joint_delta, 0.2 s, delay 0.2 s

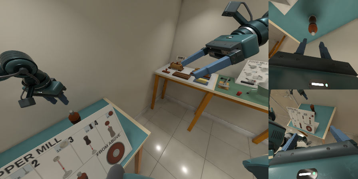R joints 63 69 -15 113 -54 91 -15, 363 -241 475, 22 76 -61, 94 -33 -7, 110. L joints 113 59 -103 110 -91 83 -140, 485 278 295, 30 4 -95, 16 98 9, 44. Torso joints 495. Base. Camera 117 -14 579, 82 -13 -56, -16 -99 0

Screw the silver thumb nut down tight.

done
